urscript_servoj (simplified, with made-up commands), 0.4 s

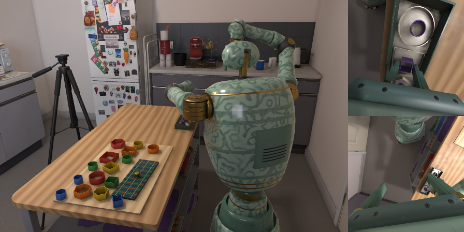R joints 150 34 -91 101 -95 135 -157, 388 -140 394, 0 0 -100, 0 100 0, 110. L joints 102 1 -102 47 126 -95 39, 638 41 30, 1 0 -100, 57 82 0, 34. Torso joints 224. Base. Camera -890 733 695, 87 -34 -36, -37 -93 -2
right: servoj([2.6263, 0.5995, -1.5883, 1.7644, -1.6659, 2.3499, -2.7409])
right: rq_move(0)
left: servoj([1.7724, 0.0233, -1.7881, 0.8153, 2.1947, -1.6607, 0.6835])
left: rq_move(176)
set_torso([0.224])
set_base([0.000, 0.000, 0.0000])

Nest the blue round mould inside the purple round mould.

right: servoj([2.6260, 0.5986, -1.5880, 1.7645, -1.6657, 2.3496, -2.7399])
left: servoj([1.8631, 0.1998, -1.7883, 1.1043, 2.2282, -1.6928, 0.8540])
left: rq_move(146)
set_base([0.000, 0.000, -0.0001])
